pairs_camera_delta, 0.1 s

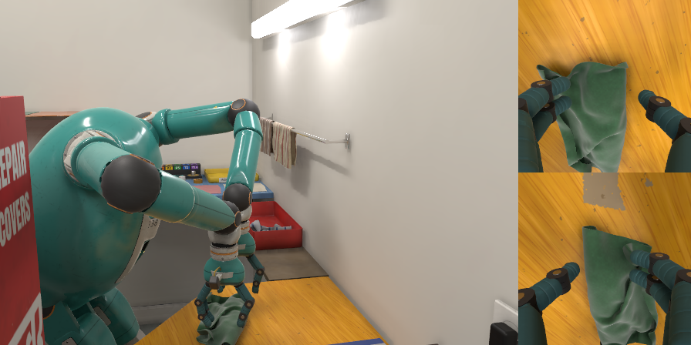R -76 326 1102, 0 98 19, -99 -3 16, 54, tips 0 -36 145, 12 35 146, -12 35 146. L -55 293 1282, 0 98 18, 99 3 -16, 73, tips 0 46 146, 12 -44 147, -12 -44 147. Base. Camera 1276, 0 -98 -18

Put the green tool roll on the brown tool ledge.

R: position x=+2 y=+1 z=+0 grip=+1 thumb thumb_x=+0 thumb_y=+0 thumb_z=+0 index index_x=+0 index_y=+0 index_z=+0 middle middle_x=+0 middle_y=+0 middle_z=+0 | L: position x=+0 y=+1 z=-1 rotation rx=+0.0 ry=+0.2 rz=+0.0 grip=+1 thumb thumb_x=+0 thumb_y=+0 thumb_z=+0 index index_x=+0 index_y=+0 index_z=+0 | base forward=+0 left=+0 turn_left=+0.0
